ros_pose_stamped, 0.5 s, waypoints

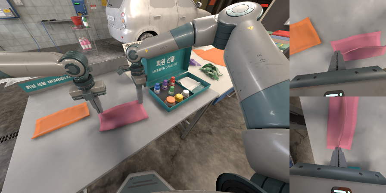R 518 -29 932, -20 -4 -98, 96 19 -20, 2. L 472 189 938, 0 0 -100, 19 -98 0, 2. Base. Head -7 45. Camera 137 -9 1350, 70 -9 -71, -12 -99 0
right_pose: {position: {x: 0.5182, y: -0.0293, z: 0.9323}, orientation: {x: -0.633, y: -0.768, z: 0.077, w: 0.065}}
right_gripper: {position: 0.0023}
left_pose: {position: {x: 0.4724, y: 0.1887, z: 0.9378}, orientation: {x: -0.996, y: -0.093, z: 0.001, w: 0.001}}
left_gripper: {position: 0.0021}
base: {forward: 0.0000, left: 0.0000, turn_left: 0.000}
head: {pan: -0.120, tilt: 0.781}

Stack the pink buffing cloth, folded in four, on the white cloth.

right_pose: {position: {x: 0.5436, y: -0.0242, z: 0.8965}, orientation: {x: -0.631, y: -0.766, z: 0.094, w: 0.078}}
right_gripper: {position: 0.0031}
left_pose: {position: {x: 0.4937, y: 0.1932, z: 0.8993}, orientation: {x: -0.996, y: -0.094, z: -0.001, w: 0.000}}
left_gripper: {position: 0.0028}
base: {forward: 0.0000, left: 0.0001, turn_left: 0.000}
